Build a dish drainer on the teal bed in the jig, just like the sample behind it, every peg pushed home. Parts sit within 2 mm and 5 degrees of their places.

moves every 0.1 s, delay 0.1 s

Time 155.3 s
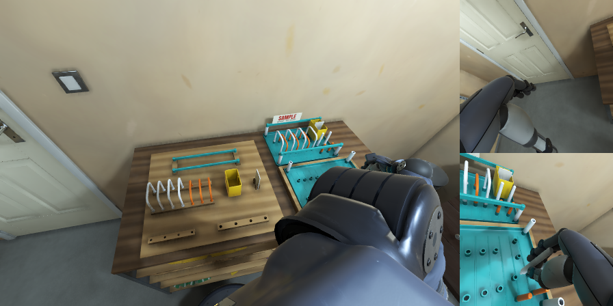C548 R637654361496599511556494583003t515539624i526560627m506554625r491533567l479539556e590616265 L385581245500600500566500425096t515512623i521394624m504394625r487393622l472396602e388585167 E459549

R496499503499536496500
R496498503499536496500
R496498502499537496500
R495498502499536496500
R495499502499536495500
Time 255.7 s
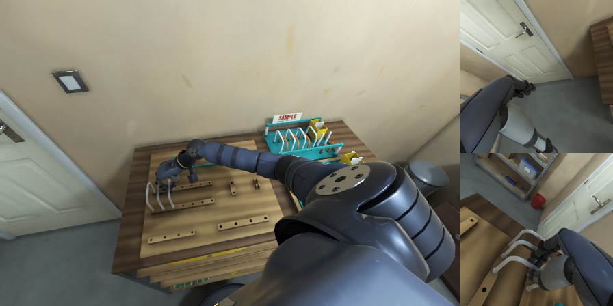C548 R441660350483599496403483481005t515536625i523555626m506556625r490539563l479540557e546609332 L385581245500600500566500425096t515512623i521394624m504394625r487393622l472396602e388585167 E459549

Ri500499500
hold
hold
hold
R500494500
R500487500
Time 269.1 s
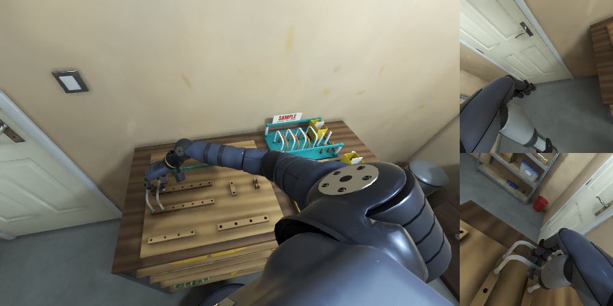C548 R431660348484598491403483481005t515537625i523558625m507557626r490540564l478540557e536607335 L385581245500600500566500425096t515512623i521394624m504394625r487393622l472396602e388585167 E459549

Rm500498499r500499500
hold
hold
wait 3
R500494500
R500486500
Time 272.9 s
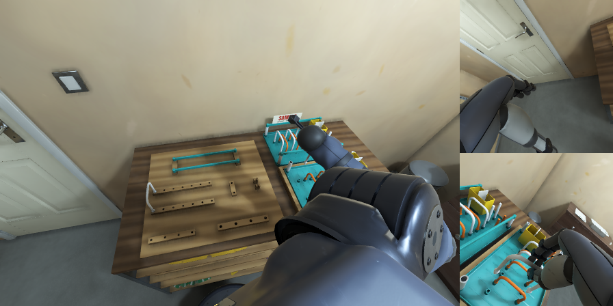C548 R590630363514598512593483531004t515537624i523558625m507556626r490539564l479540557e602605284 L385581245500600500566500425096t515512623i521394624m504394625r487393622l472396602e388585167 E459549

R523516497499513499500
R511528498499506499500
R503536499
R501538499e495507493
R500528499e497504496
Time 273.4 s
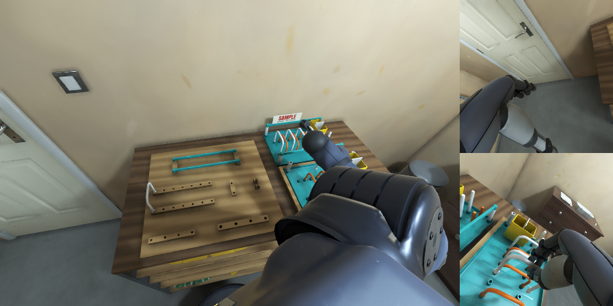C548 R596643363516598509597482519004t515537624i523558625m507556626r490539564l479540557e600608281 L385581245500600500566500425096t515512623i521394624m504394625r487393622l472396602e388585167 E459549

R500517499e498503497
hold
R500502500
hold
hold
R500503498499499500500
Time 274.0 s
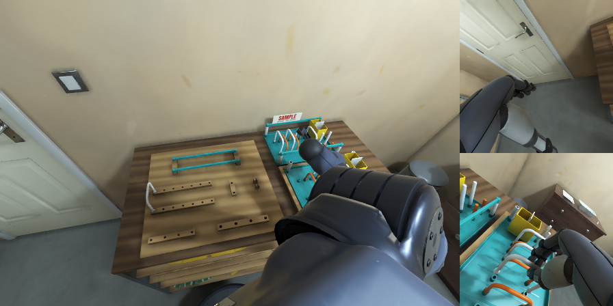C548 R596649363516598509596482519004t515537624i523558625m507556626r490539564l479540557e599609280 L385581245500600500566500425096t515512623i521394624m504394625r487393622l472396602e388585167 E459549

R499505496499498499500
R499505496499498499500
R499503498500498500500
R500504499500499500500
R500506500
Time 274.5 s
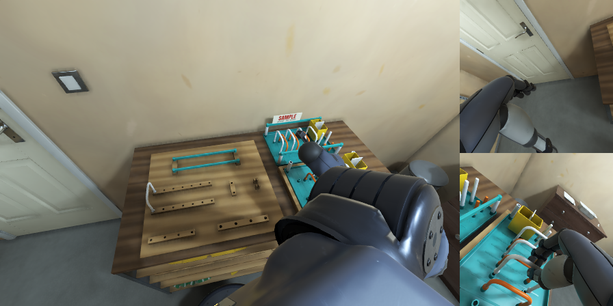C548 R596651361517598508596482522004t515537624i523558625m507556626r490539564l479540557e599609279 L385581245500600500566500425096t515512623i521394624m504394625r487393622l472396602e388585167 E459549

R500507500
R500507500
R500507500
R500506500
R500505500
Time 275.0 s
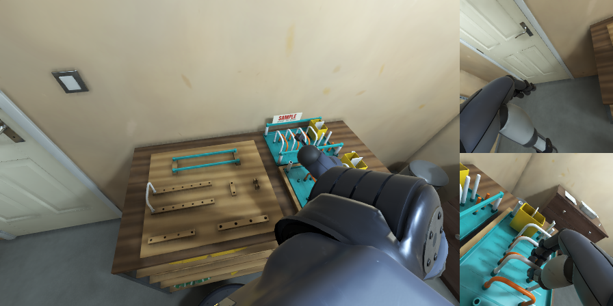C548 R596654361517598508596482522004t515537624i523558625m507556626r490539564l479540557e598610278 L385581245500600500566500425096t515512623i521394624m504394625r487393622l472396602e388585167 E459549

R500504500
hold
R500501500
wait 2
Rr500499500
Rt500501500i500499500m500499500r500499500
Rt500499500i500501500m500501500r500501500
Rt500498500i500502500m500502500r500501500
Rt500496500i500504500m500504500
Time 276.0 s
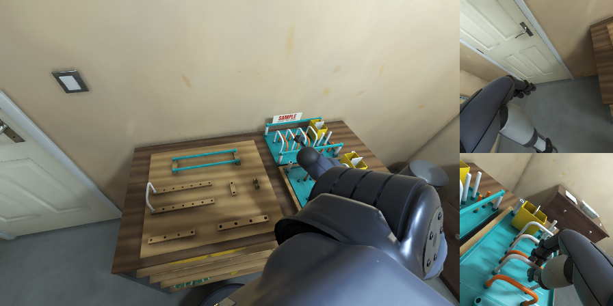C548 R596656361517598508596482522005t515537625i523558625m507557626r490539564l479540557e598611278 L385581245500600500566500425096t515512623i521394624m504394625r487393622l472396602e388585167 E459549

Rt500495500i500505500m500505500
Rt500495500m500506500r500500501l500500501
Ri500502500m500504500r500501501
Rr500501501l500500502
Rr500501501
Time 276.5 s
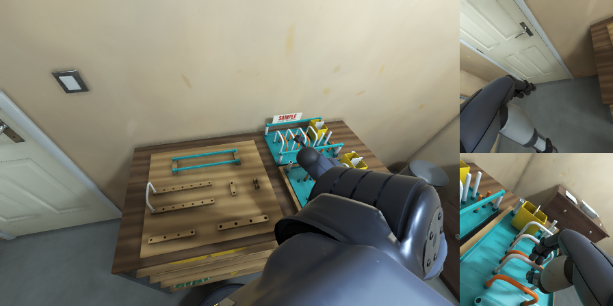C548 R596656361517598508596482522017t515531624i523563625m507563626r490539564l478540558e598611278 L385581245500600500566500425096t515512623i521394624m504394625r487393622l472396602e388585167 E459549

Rm499500500r500501501
hold
Rr500500501
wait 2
R500494500
R499487500
R496481499500498500500e507493502
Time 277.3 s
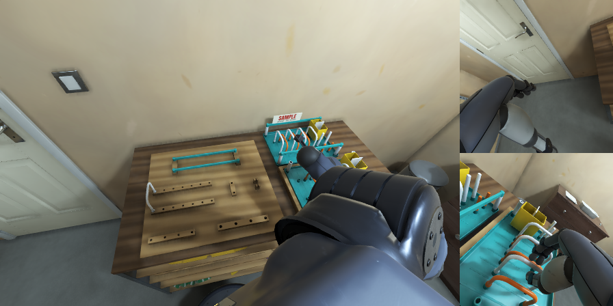C548 R596654361517598508596482522018t515531624i523563625m506564626r490540566l478540559e598610278 L385581245500600500566500425096t515512623i521394624m504394625r487393622l472396602e388585167 E459549

R491480499500495500500
R478487498500488500500
R463496496500481500500
R449500495500474500500e506493498
R440501494499469500500e508491503
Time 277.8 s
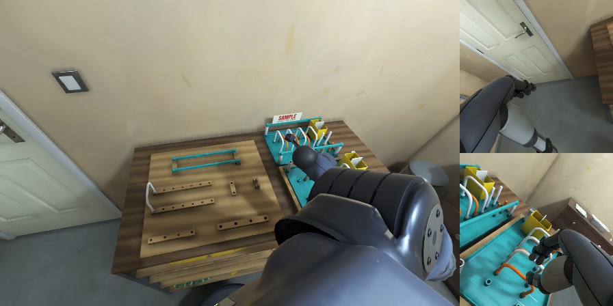C548 R584648360515598512589481542018t515531624i523563625m506564626r490540566l478540559e601608277 L385581245500600500566500425096t515512623i521394624m504394625r487393622l472396602e388585167 E459549

R436502493499467500500e507492508
R436502494499467500500e504494513
R435502494499466501500e502494517
R435502495499466502500e500495521
R435502495499466502500e498497525
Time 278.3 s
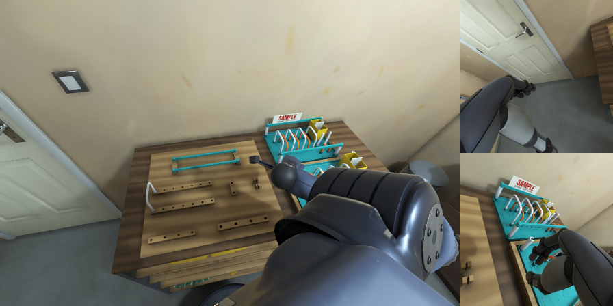C548 R546649357505598517543482589018t515531624i523563625m506564626r490540566l478540559e603604285 L385581245500600500566500425096t515512623i521394624m504394625r487393622l472396602e388585167 E459549

R435502495500466501500e494499528
R435502495500466501500e491500530
R435502495499466501500
R435502495498466502500
R435501496498466502500
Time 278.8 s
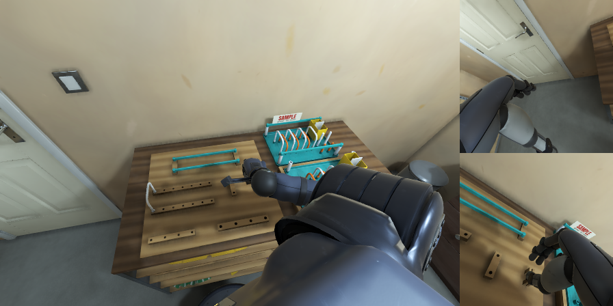C548 R511650354494599515483484597018t515531624i523563625m506564626r490540566l478540559e597605301 L385581245500600500566500425096t515512623i521394624m504394625r487393622l472396602e388585167 E459549

R435501496499466502500
R434501496499466502500
R434501496499466502500
R434501496499465502500
R434501496498466502500
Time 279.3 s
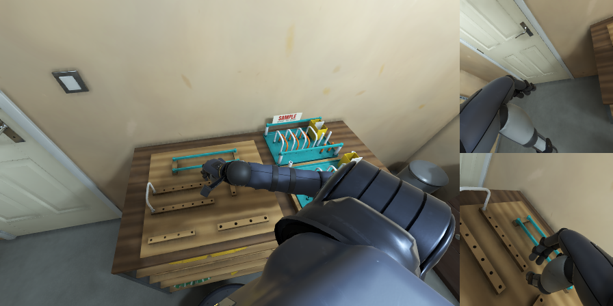C548 R480651351486599508434485574018t515531624i523563625m506564626r490540566l478540559e585608315 L385581245500600500566500425096t515512623i521394624m504394625r487393622l472396602e388585167 E459549

R434501497498466502500
R434501497498466503500
R434501497498466503500
R434500497499467502500
R436500498499468502500
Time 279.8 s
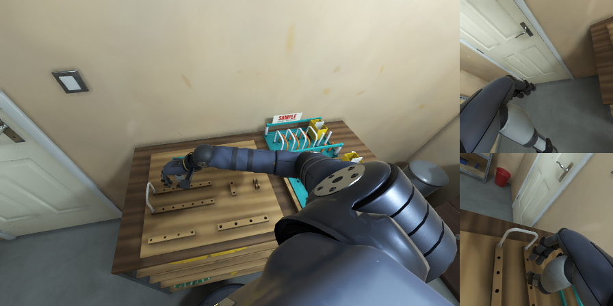C548 R441653347484598494402485516018t515531624i523563625m506564626r490540566l478540559e552605336 L385581245500600500566500425096t515512623i521394624m504394625r487393622l472396602e388585167 E459549

R444499498499472503500
R455498498499478503500
R472498498499486502500
R486499499499493501500
hold
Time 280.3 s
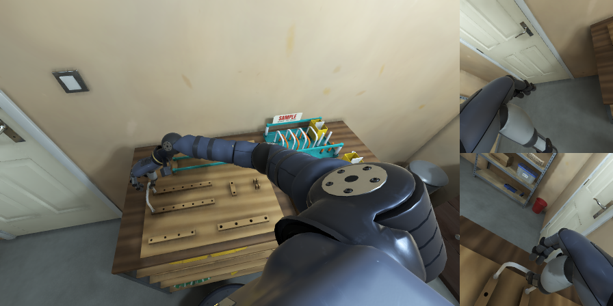C548 R422653346485598486403482483018t515531624i523563625m506564626r490540566l478540559e529602338 L385581245500600500566500425096t515512623i521394624m504394625r487393622l472396602e388585167 E459549

R499499501
hold
hold
R500507500501500500500
R500514500
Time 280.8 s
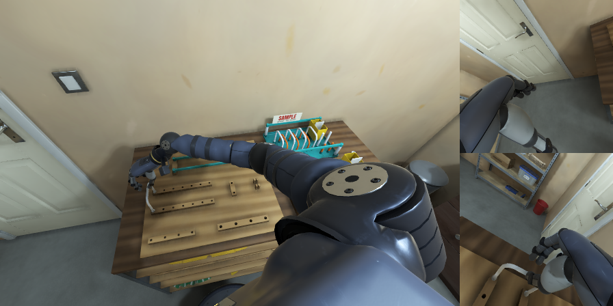C548 R421653346484598486403482482018t515531624i523563625m506564626r490540566l478540559e527602338 L385581245500600500566500425096t515512623i521394624m504394625r487393622l472396602e388585167 E459549

R500518499
R500516500
R500510500
hold
hold
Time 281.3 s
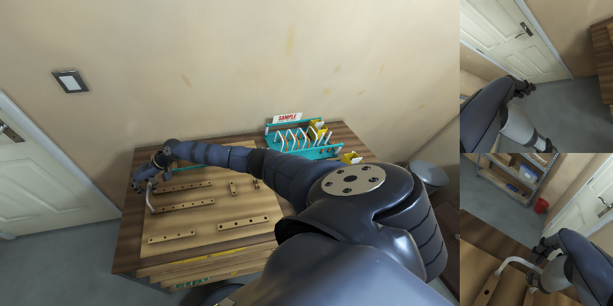C548 R421660346484598487403482482018t515531624i523563625m506564626r490540566l478540559e526604335 L385581245500600500566500425096t515512623i521394624m504394625r487393622l472396602e388585167 E459549

hold
hold
hold
R501499500
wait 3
Rt500505500i500496500m500494500
hold
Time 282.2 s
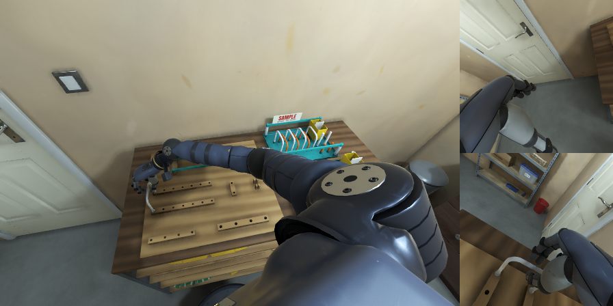C548 R421660346484598487403482482016t515531624i523563625m506563626r490540566l478540559e526604335 L385581245500600500566500425096t515512623i521394624m504394625r487393622l472396602e388585167 E459549

Rt500505500i500496500m500494499
Rt500505500i500495500m500494499
Rt500505500m500495500
Rt501500500i500495500m501500500
Rt500503499i500499500m500499499
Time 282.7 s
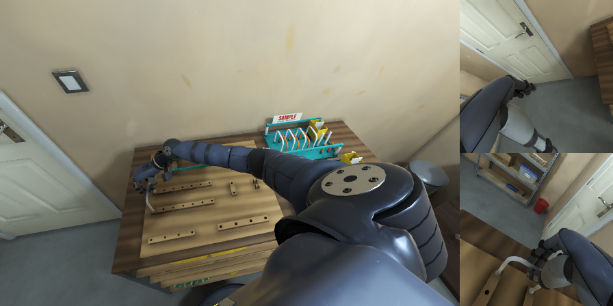C548 R421660346484598487403482482005t515536625i524557626m506556626r490540566l478540559e526604335 L385581245500600500566500425096t515512623i521394624m504394625r487393622l472396602e388585167 E459549

Rt500505498m500498498r500500499l501500499
Rr500501498l501500498
Rm500498499r500500497
Ri500498499r500501498l500500498
hold
hold
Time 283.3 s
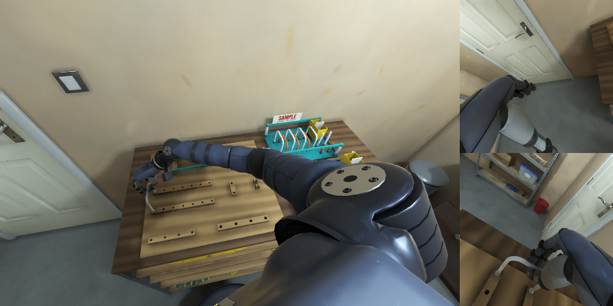C548 R421660346484598487403482482005t515537624i524557626m506557625r490540564l479540557e526604335 L385581245500600500566500425096t515512623i521394624m504394625r487393622l472396602e388585167 E459549

Rt500503500i499499500r500499500
hold
hold
Rt501503499r500499500
hold
Rm500499500
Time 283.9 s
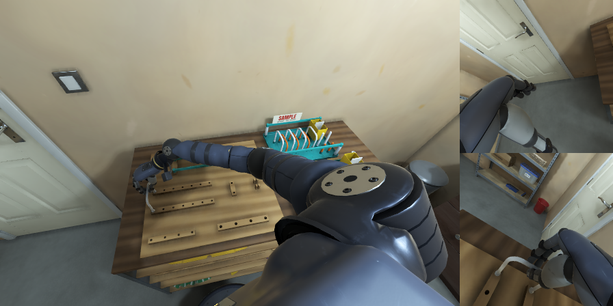C548 R421660346484598487403482482005t515536625i523557626m506557625r490539563l479540557e526604335 L385581245500600500566500425096t515512623i521394624m504394625r487393622l472396602e388585167 E459549

hold
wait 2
R500494500
R500486500
R501476501
R503472501500501500500r500499500
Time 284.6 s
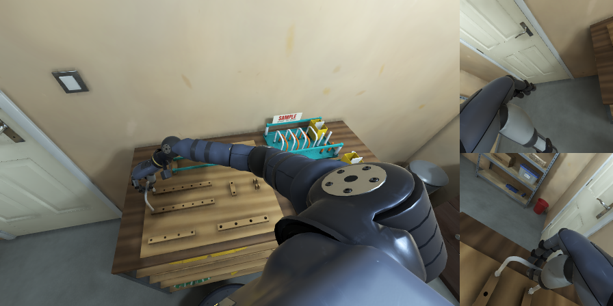C548 R421656346484598487403482482005t515537625i523557626m507557626r490539563l479540557e526604336 L385581245500600500566500425096t515512623i521394624m504394625r487393622l472396602e388585167 E459549

R510480501500508500500
R519492501500516500500
R532499500500526499500r500499500e544512493
R541500501500534500500e551520483
R548500502499539501500e552524474
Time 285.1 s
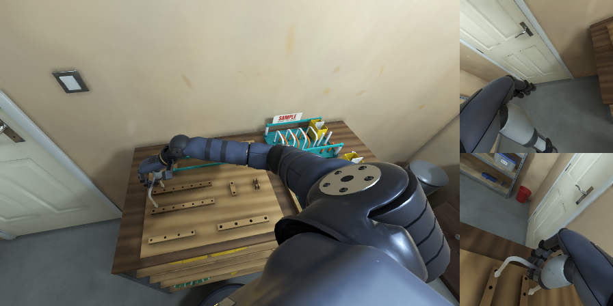C548 R432649347482598492402483510005t515537625i523557626m507557626r491538563l479540557e540604338 L385581245500600500566500425096t515512623i521394624m504394625r487393622l472396602e388585166 E459549

R551499503499542501500
R554500504500545500500
R558500504500547499500
R561501504500547499500
R563501505500546499500
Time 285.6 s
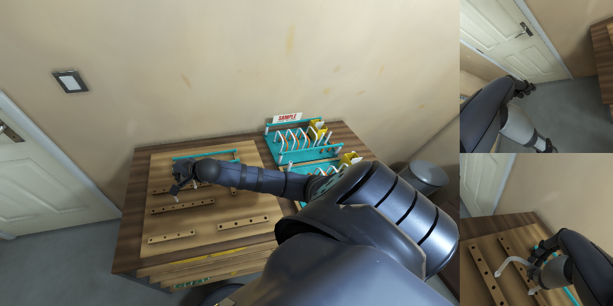C548 R463648350481598509446482582005t515537625i523557626m507557626r491537563l479540557e566618315 L385581245500600500566500425096t515512623i521394624m504394625r487393622l472396602e388585167 E459549

R563501505500545499500
R563502504500543499500e511511466
R562503504500541499500e510507471
R562502505499539499500
R562502505499537499500
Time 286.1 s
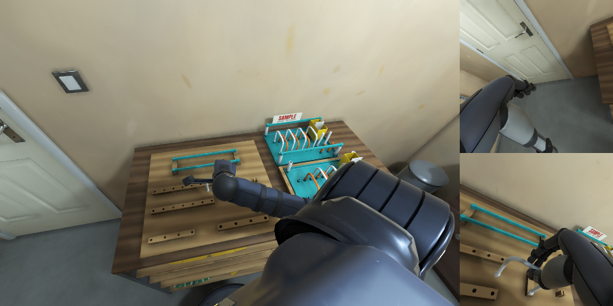C548 R494648352490598519511482598005t515537625i523557626m507557626r491537563l479540557e573623300 L385581245500600500566500425096t515512623i521394624m504394625r487393622l472396602e388585167 E459549

R562503504499535498500
R562502504499533498500e509501481
R562502504499531499500e510499484
R563502505499530499500e511498485
R563503505498528499500e510497485
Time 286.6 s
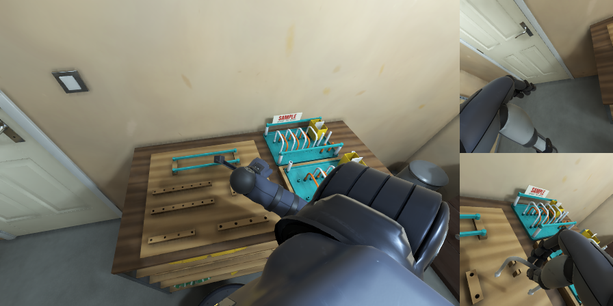C548 R527648355502598521565482574005t515537625i523557626m507557626r491537563l479540557e578623288 L385581245500600500566500425096t515512623i521394624m504394625r487393622l472396602e388585167 E459549

R562503504498526499500e510496486
R562503504499525499500e510495486
R563502504499523499500e510495488
R562502505499521500500e511494489
R559502505499518500500
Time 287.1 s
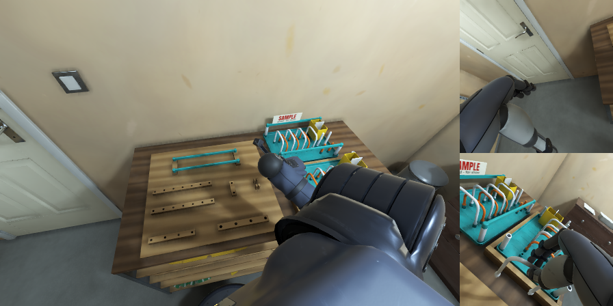C548 R564648358511598517592483535005t515537625i523557626m507557626r491537563l479540557e586620279 L385581245500600500566500425096t515512623i521394624m504394625r487393622l472396602e388585167 E459549

R551502504499514499500
R538502502499510499500
R523501501499506500500
R511500500499503500500
hold
